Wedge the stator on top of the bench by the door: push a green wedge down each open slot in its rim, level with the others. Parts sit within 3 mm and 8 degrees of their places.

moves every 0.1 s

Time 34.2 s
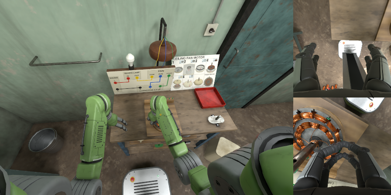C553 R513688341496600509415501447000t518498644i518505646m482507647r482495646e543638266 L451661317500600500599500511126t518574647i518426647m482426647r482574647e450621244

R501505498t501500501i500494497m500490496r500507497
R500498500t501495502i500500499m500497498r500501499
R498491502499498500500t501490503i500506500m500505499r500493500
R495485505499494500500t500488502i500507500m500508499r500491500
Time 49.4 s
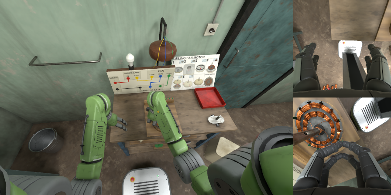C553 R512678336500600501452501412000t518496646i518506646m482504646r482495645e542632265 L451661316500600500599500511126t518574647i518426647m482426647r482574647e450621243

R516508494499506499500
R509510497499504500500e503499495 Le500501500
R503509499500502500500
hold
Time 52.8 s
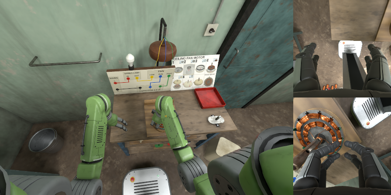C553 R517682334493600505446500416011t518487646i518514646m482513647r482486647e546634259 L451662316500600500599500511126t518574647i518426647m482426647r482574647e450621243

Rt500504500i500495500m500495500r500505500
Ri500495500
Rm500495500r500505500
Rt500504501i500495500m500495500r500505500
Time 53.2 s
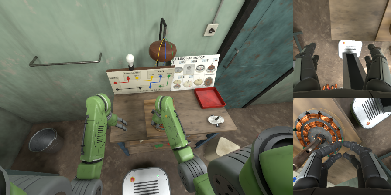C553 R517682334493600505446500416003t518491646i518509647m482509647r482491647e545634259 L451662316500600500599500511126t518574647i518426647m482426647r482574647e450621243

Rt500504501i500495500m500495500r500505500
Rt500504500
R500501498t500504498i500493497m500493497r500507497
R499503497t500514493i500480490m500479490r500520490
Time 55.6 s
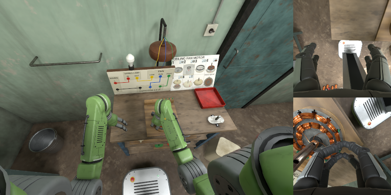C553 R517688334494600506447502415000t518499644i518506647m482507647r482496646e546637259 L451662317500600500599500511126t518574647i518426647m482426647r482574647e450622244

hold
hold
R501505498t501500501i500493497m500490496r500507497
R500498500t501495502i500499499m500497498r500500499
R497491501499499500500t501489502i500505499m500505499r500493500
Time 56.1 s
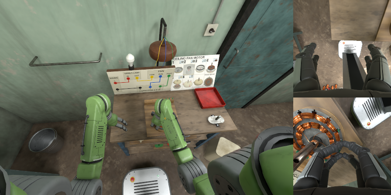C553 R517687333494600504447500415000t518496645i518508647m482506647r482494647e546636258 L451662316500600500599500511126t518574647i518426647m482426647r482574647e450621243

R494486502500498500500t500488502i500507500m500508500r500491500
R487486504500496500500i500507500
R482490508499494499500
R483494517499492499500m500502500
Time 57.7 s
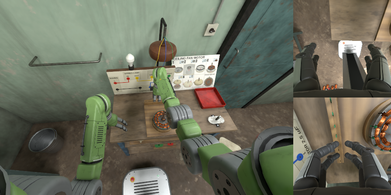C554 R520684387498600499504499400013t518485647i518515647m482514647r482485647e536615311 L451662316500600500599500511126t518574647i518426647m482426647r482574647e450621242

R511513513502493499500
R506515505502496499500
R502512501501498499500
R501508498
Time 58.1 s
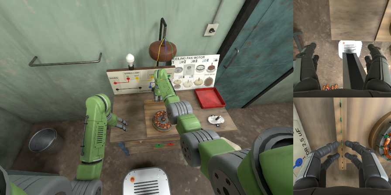C554 R522690390500600500510500400013t518485647i518515647m482514647r482485647e536613315 L451662316500600500599500511126t518574647i518426647m482426647r482574647e450621242

hold
R500500499
hold
Rt500503500i500496500m500497500r500503500
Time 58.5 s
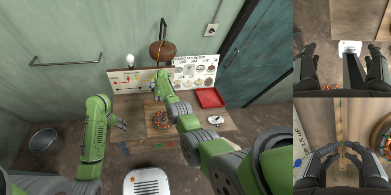C554 R522690390500600500510500400013t518485647i518515647m482514647r482485647e536614315 L451662316500600500599500511126t518574647i518426647m482426647r482574647e450621242

Rt500506500i500494500m500495500r500506500
Rm500495500
Rt500506500i500494500m500494500r500506500
Rt500505500i500494500m500494500r500506500
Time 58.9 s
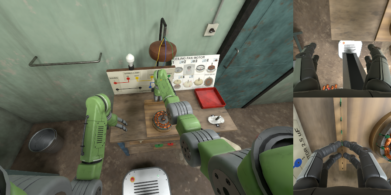C554 R522690390500600500510500400000t518492647i518508647m482508647r482492647e536614315 L451662316500600500599500511126t518574647i518426647m482426647r482574647e450621242

Rt500503499i500497499m500497499r500503499
Rt500510494i500484491m500485492r500515492
Rt500520488i500470481m500472482r500529482
R500497499t500527483i500462472m500463473r500537473
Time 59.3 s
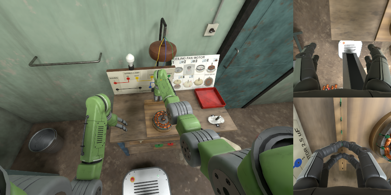C554 R522690390500600500510500400000t518495646i518506646m482505645r482495645e536614315 L451662316500600500599500511126t518574647i518426647m482426647r482574647e450621242

R500489498
R500480497500499500500
R496476490500498500500
R491479480500498500500
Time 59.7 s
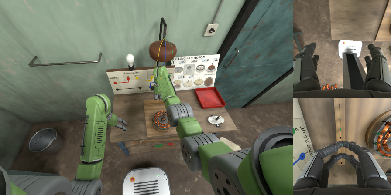C554 R520682387500600501511501401000t518495645i518506646m482505645r482496645e536614312 L451662316500600500599500511126t518574647i518426647m482426647r482574647e450621242

R485486466500497499500
R481492455500496499500
R482497448499496500500
R484499446499496500500
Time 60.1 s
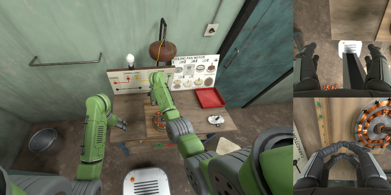C554 R514679370500600501516501401000t518495645i518506646m482505645r482496645e535621297 L451662316500600500599500511126t518574647i518426647m482426647r482574647e450621242

R489501444499496500500
R495501443499495500500
R503501444499495500500
R508501444499496500500
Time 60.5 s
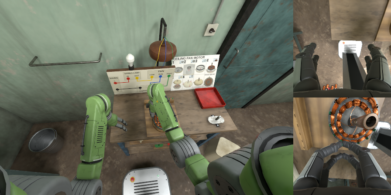C553 R513679347500600502523502403000t518495645i518506646m482505645r482496645e538628277 L451662316500600500599500511126t518574647i518426647m482426647r482574647e450621243

R513501444498496500500
R517501447498496500500
R520501455499496500500
R522501463499497500500
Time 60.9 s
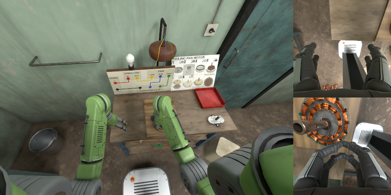C553 R518679330500600501527501404000t518495645i518506646m482505645r482496645e546630258 L451662316500600500599500511126t518574647i518426647m482426647r482574647e450621243

R524501478499497500500
R525501493499497499500
R525504505
R522507510499498499500 L500500500
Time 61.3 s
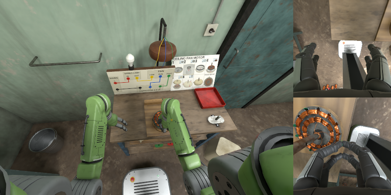C553 R530680326500600500531500405000t518495645i518506646m482505645r482496645e548629252 L451662317500600500599500511126t518574647i518426647m482426647r482574647e450622243

R514510508500498500500
R505510503
R501507499
hold
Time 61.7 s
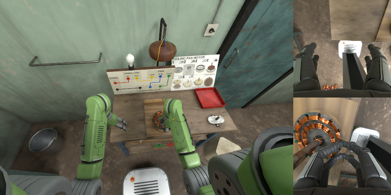C553 R532684327500600500532500405000t518495645i518506646m482505645r482496645e548631252 L451662316500600500599500511126t518574647i518426647m482426647r482574647e450622243

hold
hold
R500501500
R499502500
hold
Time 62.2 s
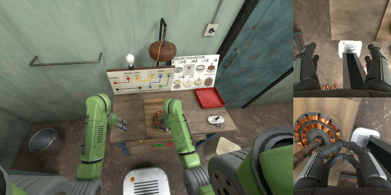C553 R532684328500600500532501405000t518495645i518506646m482505645r482496645e548631252 L451662316500600500599500511126t518574647i518426647m482426647r482574647e450622243

R500500499
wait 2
R500500498
R500501498
R500503498
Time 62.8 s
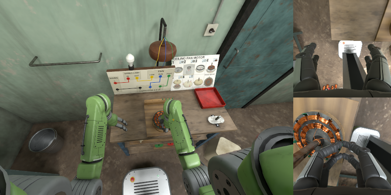C553 R532685327500600501532501405000t518495645i518506646m482505645r482496645e548631252 L451662316500600500599500511126t518574647i518426647m482426647r482574647e450622243

R500505499
R500506500
R500506500
R500505499
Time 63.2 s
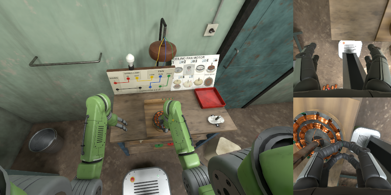C553 R532686328500600501532501405000t518495645i518506646m482505645r482496645e548632252 L451662317500600500599500511126t518574647i518426647m482426647r482574647e450622243

hold
hold
R501501499t500519489i500470482m500472482r500528482
R500499500t500507497i500489495m500490495r500510495
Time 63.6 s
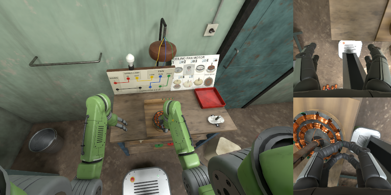C553 R532687328500600501532501405000t518495646i518506646m482505645r482495645e548632252 L451662317500600500599500511126t518574647i518426647m482426647r482574647e450622243

R501498500499500501500t500499500i500501500m500501500r500499500
R501496500499500503500t500499500r500499500
R501490499498500506500t500499500i500501500m500501500r500499500
R501485499498500507500t500498499i500501499m500501499r500499499
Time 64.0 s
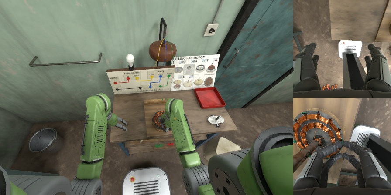C553 R532684328494600499532500405000t518493646i518508647m482507646r482493646e548631253 L451662316500600500599500511126t518574647i518426647m482426647r482574647e450622243

R501488499t500495500i500505500m500504500r500495500
Rt500494500m500505500r500494500
Rm500505501
Ri500502500r500497501
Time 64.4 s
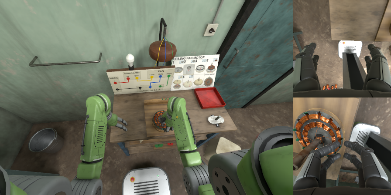C553 R532682328492600498532501405010t518487646i518513647m482512646r482487646e548630254 L451662316500600500599500511126t518574647i518426647m482426647r482574647e450622243

Rt500502501i500497500m500499501r500502501
Rt500504501i500495500m500496501r500504501
Rr500505500
R500499499500500501500t500505500i500495500m500494500r500506500
R500500499t500506500i500495500m500494500r500506500
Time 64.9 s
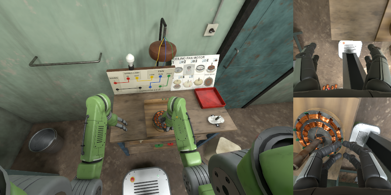C553 R532682328492600498532501405001t518491647i518508647m482509647r482492647e548630254 L451662316500600500599500511126t518574647i518426647m482426647r482574647e450622243

R500503499500500500500t500505498i500494497m500493497r500506497
R500505499t500513493i500481490m500480490r500519490
R500504498t500517491i500476487m500476486r500524486
Rt500508497i500489496m500486494r500514494
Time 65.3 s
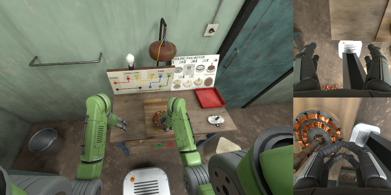C553 R532683328492600498532501405000t518496645i518504645m482505646r482494646e548630254 L451662316500600500599500511126t518574647i518426647m482426647r482574647e450622243

Rt500505499i500493498m500491497r500509497
Rt500505498m500491496
R500502499
R500505498
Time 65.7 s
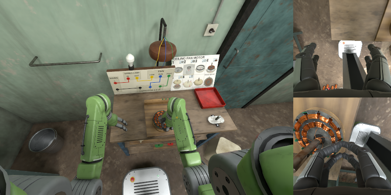C553 R532683328492600498532501405000t518496646i518504646m482506647r482494647e548631254 L451662317500600500599500511126t518574647i518426647m482426647r482574647e450622243

R500508497
R501510496
R501511496
R501510497
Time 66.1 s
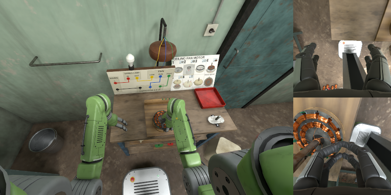C553 R532685328492600499532501405000t518496646i518503645m482506647r482494647e548631253 L451662317500600500599500511126t518574647i518426647m482426647r482574647e450622243

hold
hold
hold
R500508498
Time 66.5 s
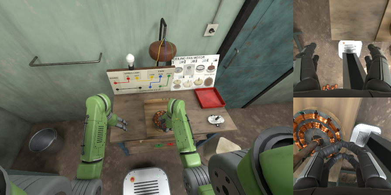C553 R532686328492600498532501405000t518496646i518503645m482506647r482494647e548632253 L451662317500600500599500511126t518574647i518426647m482426647r482574647e450622243

R500512498
R500514497
R501514496
R501512496
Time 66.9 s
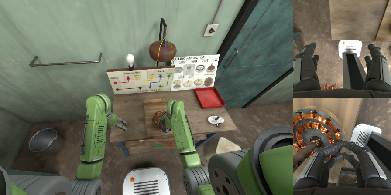C553 R532688328492600499532502405000t518498644i518506647m482506647r482495646e548632253 L451662317500600500599500511126t518574647i518426647m482426647r482574647e450622244

R501511496
hold
hold
Rr500509496
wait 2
R501504498i500495498m500494498r500505498e500506502
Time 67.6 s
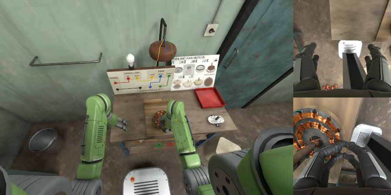C553 R532688328492600499533502405000t518500643i518505646m482507647r482495647e548633253 L451662317500600500599500511126t518574647i518426647m482426647r482574647e450622244

R502497500t500501500i500499500m500499500r500501500
R504490501t500499500i500499499m500501500r500499500
R509485500500501500500t500495500i500501498m500504499r500495499
R520486498500502499500t500489501i500505498m500507499r500492499
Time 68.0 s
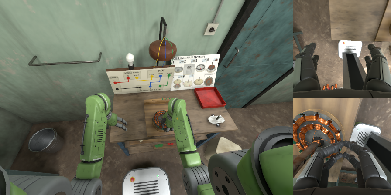C554 R533684327492600498532501405000t518497644i518510648m482508647r482493647e548632253 L451661316500600500599500511126t518574647i518426647m482426647r482574647e450621243

R531490499500503499500t500490503
R534495503500503499500t500492502
R531499510500503499500
R521500521500503498500
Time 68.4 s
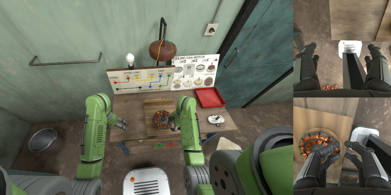C553 R546681330493600499528501404011t518487646i518514646m482514647r482486646e548630255 L451661317500600500599500511126t518574647i518426647m482426647r482574647e450621243

R511500530500503498500
R501500541501503498500
R494500548501503499500
R489499552501504499500
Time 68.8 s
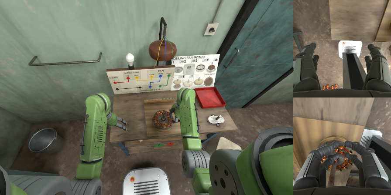C553 R548682345495600499524500403012t518486646i518514646m482515647r482486646e548630270 L451661316500600500599500511126t518574647i518426647m482426647r482574647e450621243

R487499553501504499500
R484499552501504499500
R482499551501504499500
R478499549502504499500
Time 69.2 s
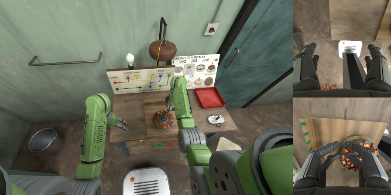C554 R543682364496600498519499402012t518486646i518514646m482515647r482486646e547625291 L451661316500600500599500511126t518574647i518426647m482426647r482574647e450621243

R476499548502504498500
R474500544502504499500
R475501540502504499500
R481507529502503499500
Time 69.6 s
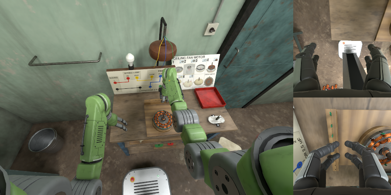C554 R532682385499600499513499401012t518486646i518514646m482515647r482486646e542617309 L451661316500600500599500511126t518574647i518426647m482426647r482574647e450621242

R487512518502502499500
R494515507501502499500
R498513502
R499508499
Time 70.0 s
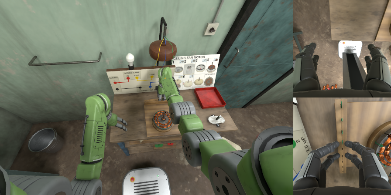C554 R529688391500600500510500400012t518486646i518514646m482515647r482486646e539614315 L451661316500600500599500511126t518574647i518426647m482426647r482574647e450621242

hold
hold
hold
R500500498t500502500i500498500m500497500r500502500
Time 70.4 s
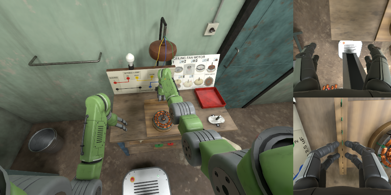C554 R529689391500600500510500400012t518486646i518514646m482515647r482486646e539614315 L451661316500600500599500511126t518574647i518426647m482426647r482574647e450621242

R500501498t500504500i500496500m500495500r500504500
Ri500496500m500495500r500504500
Rt500504500i500495500m500495500r500504500
Rt500504500i500495500m500495500r500504500
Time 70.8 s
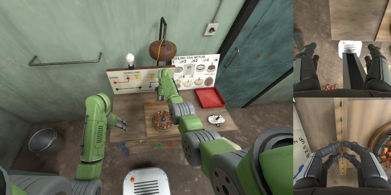C554 R528689391500600500510500401003t518491646i518510646m482509647r482490646e539615315 L451661316500600500599500511126t518574647i518426647m482426647r482574647e450621242

Rt500504500i500495500m500495500r500504500
Rt500504500i500495500m500496500r500505500
R500498499t500504498i500493497m500493497r500506497
R500489498t500514492i500478487m500478487r500521488
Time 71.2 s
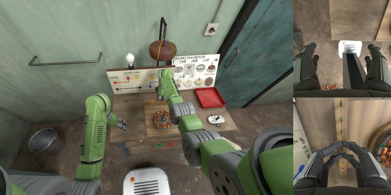C554 R529689390500600500510500400000t518493646i518507647m482506647r482493646e539615315 L451661316500600500599500511126t518574647i518426647m482426647r482574647e450621242

R500480497500502500500t500523485i500466476m500466476r500533477
R502476492500508500500t500526483i500464473m500463472r500536474
R506479486500513500500i500464474
R510485478500517500500m500464473
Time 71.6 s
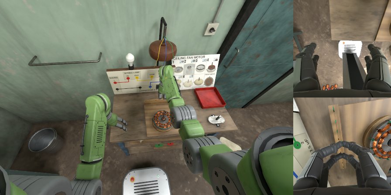C554 R529681388500600501500501400000t518495645i518505646m482504645r482495645e540616311 L451661316500600500599500511126t518574647i518426647m482426647r482574647e450621242

R512490472500518500500
R511496468499519500500t501524485
R510499467499520500500
R509500467499520500500
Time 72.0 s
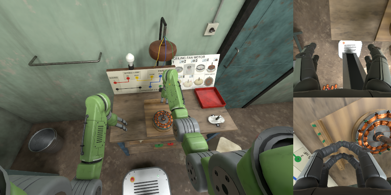C554 R534678375500600501470501405000t519495645i518505646m482504645r482495645e542623299 L451661316500600500599500511126t518574647i518426647m482426647r482574647e450621242

R507501467499519500500
R505503471499517499500
R503506476499515499500
R501509486499510500500
